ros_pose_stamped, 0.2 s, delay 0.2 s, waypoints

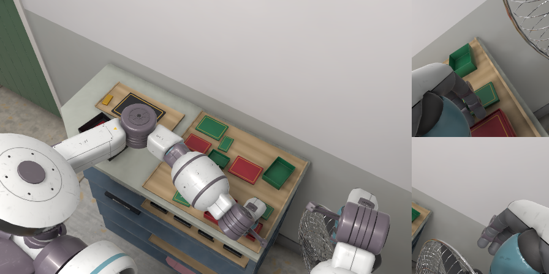R 565 -591 1317, 0 0 -100, 100 0 0, 76, tips 22 10 153, 30 107 155, 6 106 155. L 595 -346 918, 1 3 -100, -99 -11 -1, 49, tips 20 -20 153, 30 -90 154, 6 -89 154. Base. Camera 6 -549 2267, 47 33 -81, 61 -79 3
right_pose: {position: {x: 0.5650, y: -0.5908, z: 1.3175}, orientation: {x: 0.707, y: 0.707, z: 0.001, w: 0.001}}
right_gripper: {position: 0.0759}
right_thumb: {thumb_x: 0.0215, thumb_y: 0.0101, thumb_z: 0.1533}
right_index: {index_x: 0.0297, index_y: 0.1065, index_z: 0.1547}
right_middle: {middle_x: 0.0059, middle_y: 0.1062, middle_z: 0.1545}
left_pose: {position: {x: 0.5953, y: -0.3458, z: 0.9179}, orientation: {x: -0.743, y: 0.669, z: 0.009, w: 0.014}}
left_gripper: {position: 0.0487}
left_thumb: {thumb_x: 0.0199, thumb_y: -0.0203, thumb_z: 0.1526}
left_index: {index_x: 0.0301, index_y: -0.0901, index_z: 0.1538}
left_middle: {middle_x: 0.0056, middle_y: -0.0888, middle_z: 0.1541}
base: {forward: 0.0000, left: 0.0000, turn_left: 0.000}

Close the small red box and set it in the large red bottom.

right_pose: {position: {x: 0.5648, y: -0.5909, z: 1.3184}, orientation: {x: 0.707, y: 0.707, z: 0.000, w: 0.000}}
right_gripper: {position: 0.0760}
right_thumb: {thumb_x: 0.0217, thumb_y: 0.0097, thumb_z: 0.1533}
right_index: {index_x: 0.0297, index_y: 0.1063, index_z: 0.1550}
right_middle: {middle_x: 0.0059, middle_y: 0.1055, middle_z: 0.1545}
left_pose: {position: {x: 0.5953, y: -0.3458, z: 0.9279}, orientation: {x: -0.743, y: 0.669, z: 0.009, w: 0.014}}
left_gripper: {position: 0.0497}
left_thumb: {thumb_x: 0.0202, thumb_y: -0.0212, thumb_z: 0.1526}
left_index: {index_x: 0.0301, index_y: -0.0921, index_z: 0.1541}
left_middle: {middle_x: 0.0056, middle_y: -0.0891, middle_z: 0.1541}
